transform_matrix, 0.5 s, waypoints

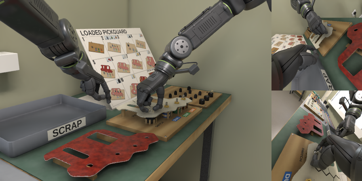R 434 41 30, 1 6 -100, 3 100 6, 8, tips 14 24 90, 15 53 91, 6 36 62, -8 34 55, -18 33 50. L 496 191 66, 13 4 -99, -27 96 0, 0, tips 28 -66 80, 24 -92 102, 5 -33 54, -8 -32 50, -19 -32 46. Base. Camera -68 461 273, 78 -57 -26, -59 -81 1
right matrix: -0.999 0.034 0.009 0.434 0.035 0.998 0.057 0.041 -0.007 0.058 -0.998 0.030; gripper: 0.008; thumb: 0.014 0.024 0.090; index: 0.015 0.053 0.091; middle: 0.006 0.036 0.062; ring: -0.008 0.034 0.055; little: -0.018 0.033 0.050
left matrix: -0.955 -0.267 0.131 0.496 -0.264 0.964 0.035 0.191 -0.136 -0.001 -0.991 0.066; gripper: 0.000; thumb: 0.028 -0.066 0.080; index: 0.024 -0.092 0.102; middle: 0.005 -0.033 0.054; ring: -0.008 -0.032 0.050; little: -0.019 -0.032 0.046
base: 0.000 0.000 0.000

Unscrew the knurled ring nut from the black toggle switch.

right matrix: -0.706 -0.707 -0.048 0.432 -0.708 0.705 0.039 0.041 0.007 0.061 -0.998 0.030; gripper: 0.000; thumb: 0.016 0.030 0.088; index: 0.016 0.047 0.089; middle: 0.006 0.036 0.059; ring: -0.009 0.034 0.052; little: -0.017 0.033 0.048
left matrix: -0.955 -0.267 0.131 0.496 -0.264 0.964 0.037 0.190 -0.136 0.001 -0.991 0.066; thumb: 0.027 -0.066 0.080; ring: -0.008 -0.032 0.049; little: -0.018 -0.032 0.046
